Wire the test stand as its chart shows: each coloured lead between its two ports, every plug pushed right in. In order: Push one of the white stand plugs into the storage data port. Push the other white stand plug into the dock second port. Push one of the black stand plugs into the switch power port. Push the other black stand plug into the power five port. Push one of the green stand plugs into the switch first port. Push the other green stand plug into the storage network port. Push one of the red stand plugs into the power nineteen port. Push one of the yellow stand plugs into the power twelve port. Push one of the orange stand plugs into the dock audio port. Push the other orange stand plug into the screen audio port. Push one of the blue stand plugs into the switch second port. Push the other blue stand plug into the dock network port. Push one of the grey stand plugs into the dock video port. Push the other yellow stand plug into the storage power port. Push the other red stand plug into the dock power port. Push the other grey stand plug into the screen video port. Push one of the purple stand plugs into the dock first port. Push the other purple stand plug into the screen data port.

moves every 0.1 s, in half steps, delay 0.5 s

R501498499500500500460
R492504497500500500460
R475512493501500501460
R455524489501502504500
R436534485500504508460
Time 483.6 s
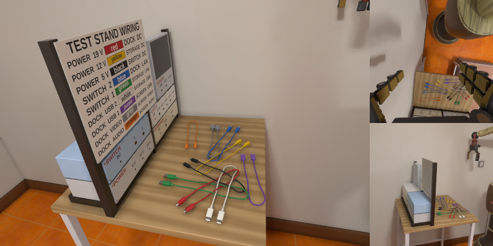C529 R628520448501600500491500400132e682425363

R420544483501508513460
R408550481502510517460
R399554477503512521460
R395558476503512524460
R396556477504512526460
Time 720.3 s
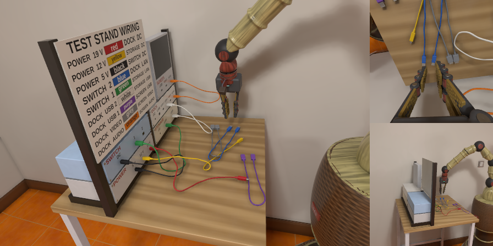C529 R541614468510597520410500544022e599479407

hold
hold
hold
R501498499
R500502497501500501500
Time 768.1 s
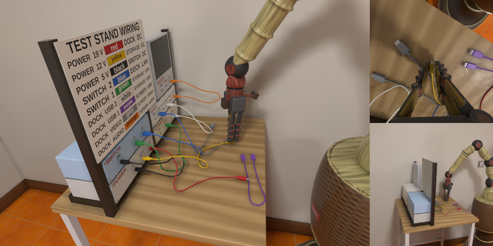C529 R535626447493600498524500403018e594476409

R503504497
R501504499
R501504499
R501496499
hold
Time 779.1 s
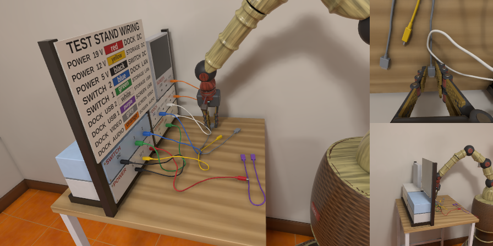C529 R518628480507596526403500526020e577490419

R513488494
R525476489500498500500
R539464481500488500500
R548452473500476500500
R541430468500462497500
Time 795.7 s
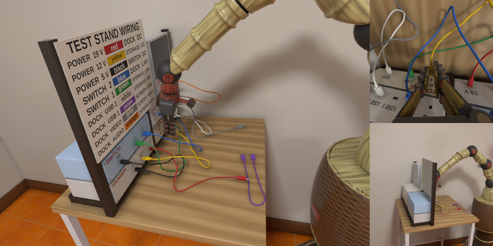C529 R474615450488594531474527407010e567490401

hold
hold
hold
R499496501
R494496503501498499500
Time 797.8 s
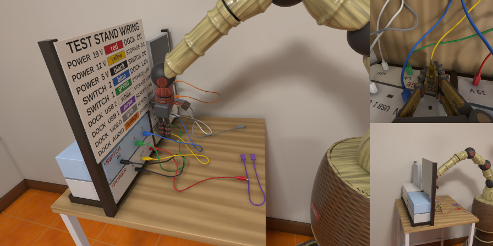C529 R469617453488594532475529407010e561495403

R481494503
R479494503
R474494504500498506500
R474494504
R500498500500500500500
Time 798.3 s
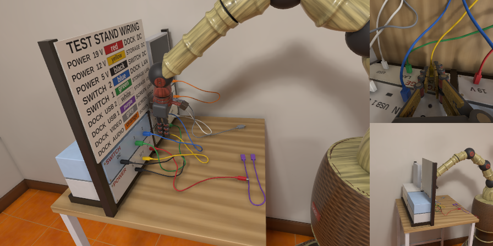C529 R468617453489594532475529407010e560496404

hold
hold
hold
hold
hold
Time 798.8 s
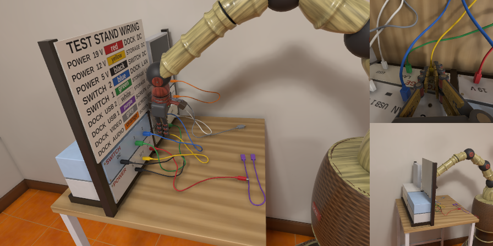C529 R467617453491594532475528407010e559498404

R500498500
R501498499
hold
hold
R503498500500500500510
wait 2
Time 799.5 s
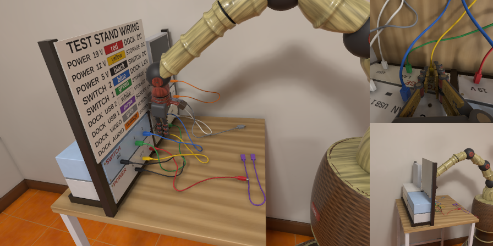C529 R467617453491594532475529408010e560497404

hold
hold
hold
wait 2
R506488495500498500500
R512470487499496501500
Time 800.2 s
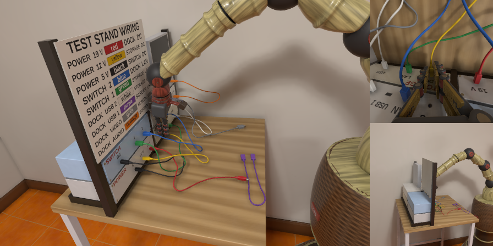C529 R468617453491594532475529408018e560497404

R525452477499484501500
R537440470497464503500
R550442463496444501500
R558442459493432501500
R561454457492424500500
R561468454493420498500
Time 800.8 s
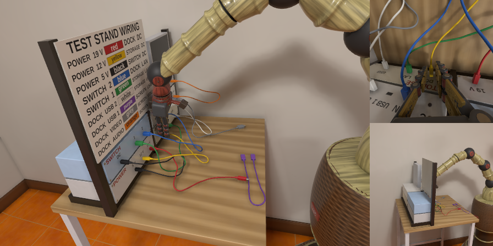C529 R469614452489594531477528407020e564492402

R559486455493420498500
R556498455492420497500
R555508456492420494500
R552514456493420493500
R549516456495420494500
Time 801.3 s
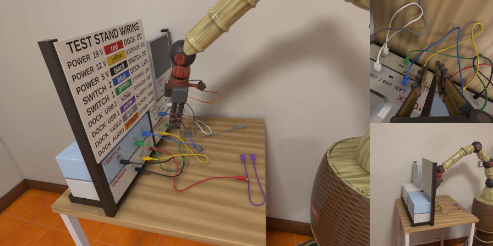C529 R483601442475595517530524408020e585477399

R546518456495418494500
R548518455496418493500
R548518455498420491500
R547518453499420490500
R548518452499420490500
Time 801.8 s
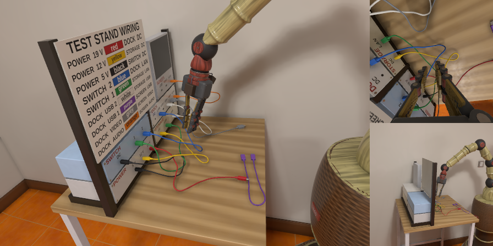C529 R496602430475597493584518449020e592475399

R550518450500420492500
R553518448500420492500
R554518444503422492500
R557520441505424493500
R557522441505430493500
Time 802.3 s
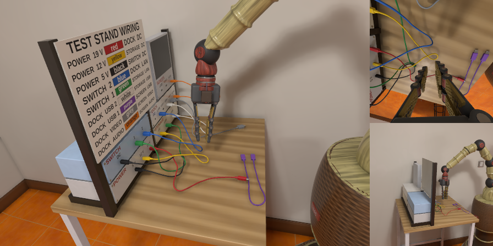C529 R508607418493597479598510518020e589476399

R556524445503438495500
R548530452503452497500
R540536464501470499500
R525536477501486499500
R513534491
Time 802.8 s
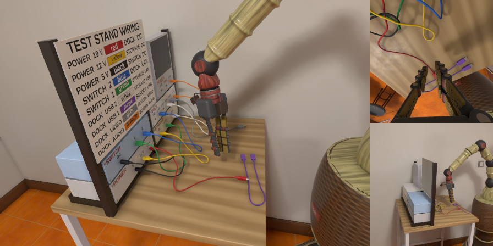C529 R522613404514598484564503577020e588476392

R506522497
R501508501
R501498501
hold
hold
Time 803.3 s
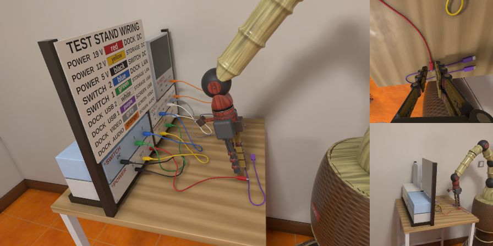C529 R531622394520598492537500593020e587478388

hold
hold
R503498503
hold
hold
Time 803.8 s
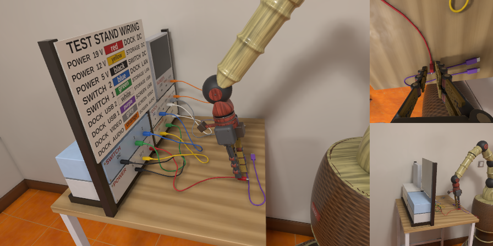C529 R531624394520598492537500593020e586478388

R501496501
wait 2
R501500501499500499500
R500504500
R500506500499500499500
R500506500499500499500
R501506501
R501508501
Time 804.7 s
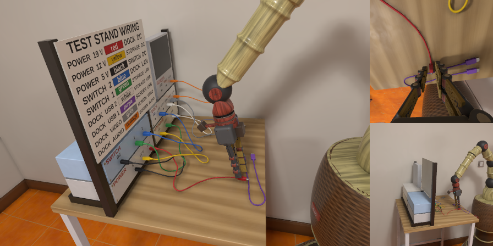C529 R531624395521598492537500593020e586478388

R503508500500500500500
R503506500
R503504500
R501504501
R501504501
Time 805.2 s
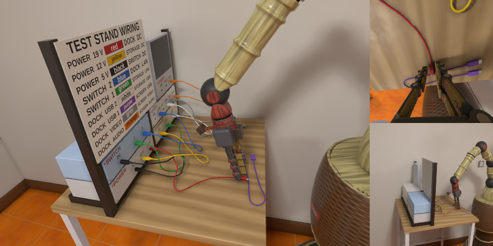C529 R531627395522597491537500593020e583480389

R501504501
R501498501
hold
hold
hold
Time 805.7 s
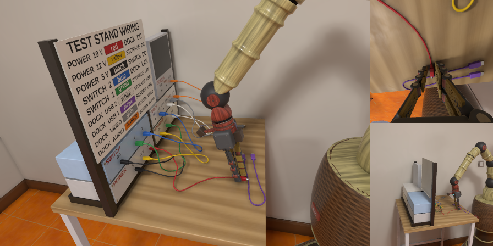C529 R531628394522597491537500593020e582481389

R503498500
hold
hold
R506498500
R506498500500500500480
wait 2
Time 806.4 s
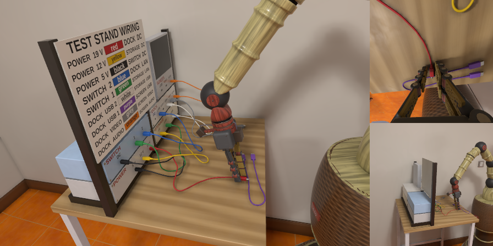C529 R531628394522597491537500593020e582481389

hold
hold
hold
hold
hold
hold
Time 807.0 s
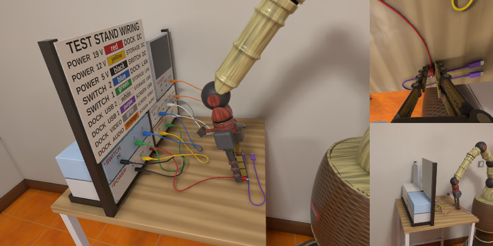C529 R531629394522597491537500593012e582481389

hold
hold
hold
R501480501
R498464504500502500500
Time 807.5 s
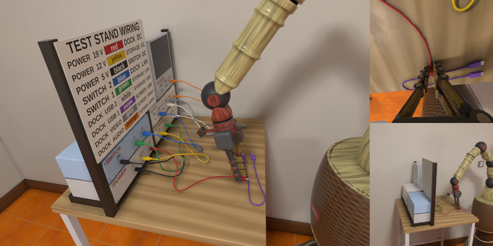C529 R531629394522597491537500593010e582481389

R495448510500516500500
R492442518500532500500
R486436526500548500500
R484434530500556500500
R480438534500560500500
R477446537500562500500
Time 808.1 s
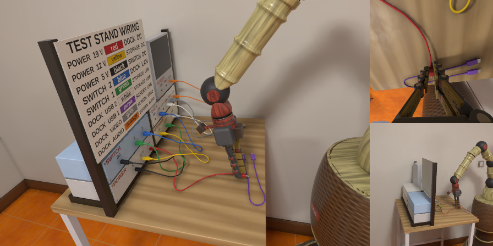C529 R531624395522597491539500592010e584479389

R472454538500564500500
R471460539500562500500
R471466539500562500500
R471468539500562500500
R471470539501564501500
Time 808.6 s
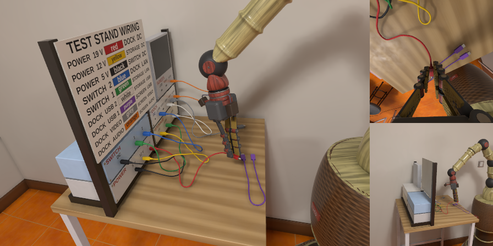C529 R527609402515597482576500565010e593474391

R472472538503564500500
R471474537501562499500
R471474537501562499500
R471474537500562500500
R473472535501564501500
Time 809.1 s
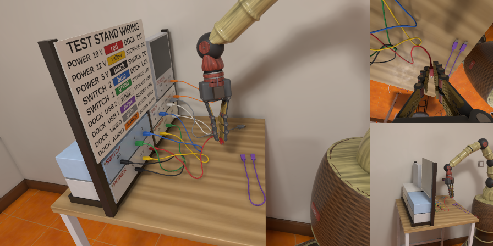C529 R518599413502597477600500508010e596472396

R470474535501564501500
R468478534501562499500
R465484536501562499500
R463488536501564499500
R460490536500564500500
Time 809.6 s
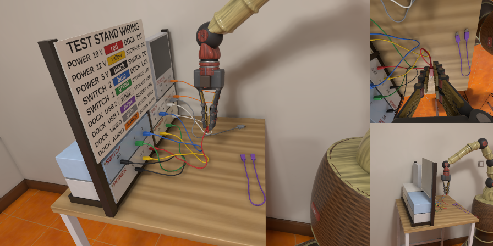C529 R510593423490597480588499453010e598472397

R457494536500564500500
R454502536501564499500
R450508534501562499500
R447510534503560500500
R446512532501558501500
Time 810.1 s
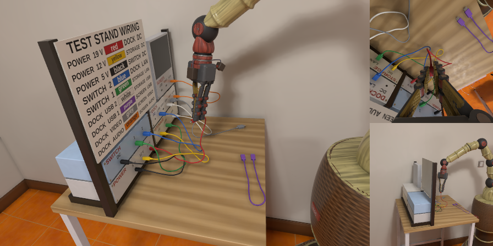C529 R500590432482598489548499412010e596472399

R449512530501552501500
R449512527500544500500
R451512523501528501500
R457512517501514501500
R467510511
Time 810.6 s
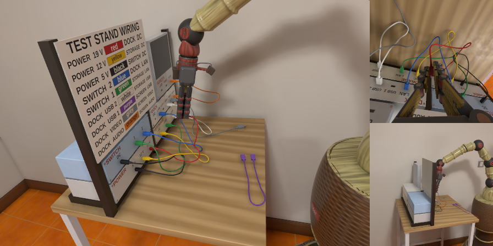C529 R488592441481598500500500400010e588476402

R478504506
R489500502
hold
hold
hold
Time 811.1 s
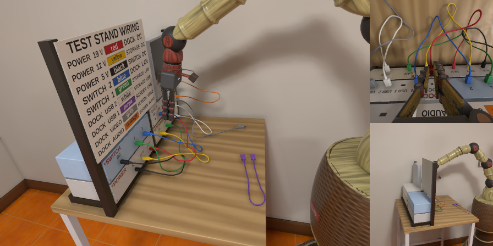C529 R475596448481598505473500404010e576483405

hold
hold
R503496497
hold
hold
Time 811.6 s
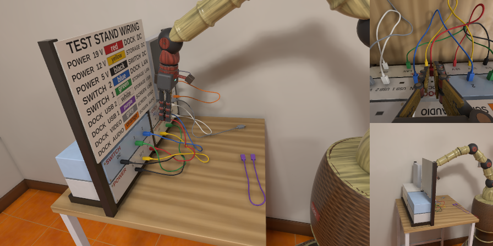C529 R472597448481598505473500404010e574485406

hold
R499496499
R494496500
R493496501
R491496502
R491496502499502499500
R493496501
R493498501500500500500
R494498500
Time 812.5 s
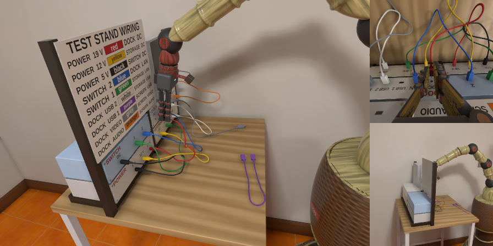C529 R471597448481598505473500404010e573486406

R494496500
R493494501
R490494501
R487494501
R486494502
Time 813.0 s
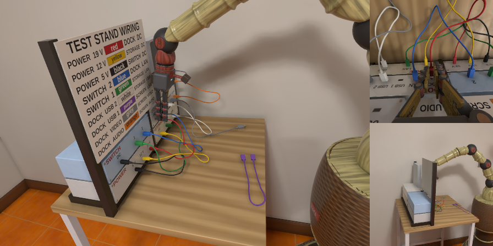C529 R469597449482598505472500404010e571487407

R486494502
R486494502
R484494503
R486494502
R486492502
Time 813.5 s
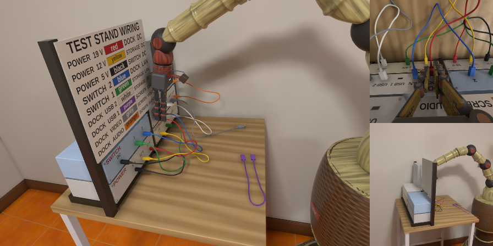C529 R468597449483598505472500404010e569489408

R483492502
R481492503
R500496500500500500500
R499496499500500500500
hold
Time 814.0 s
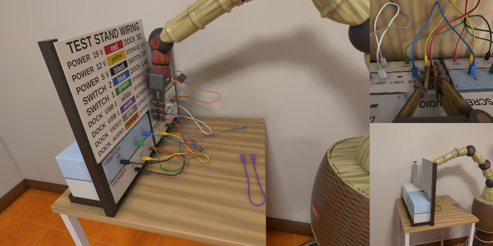C529 R467596450484599505472500404010e568490408

R499496499
hold
hold
R500494497501500504500
hold
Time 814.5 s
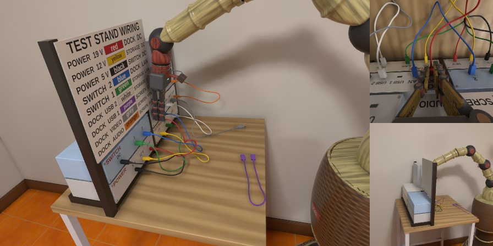C529 R467597450483598505473500404010e568490408

hold
hold
R500494497500500500510
hold
hold
hold
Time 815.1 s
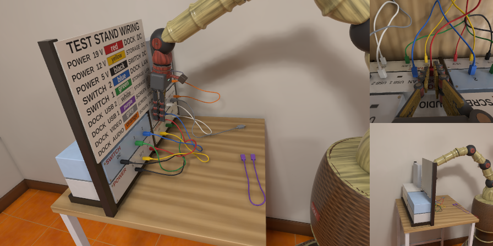C529 R467597450482598505473500404010e569489408

hold
hold
R509486498499502501500
R519470497499506501500
R542462502501518501500
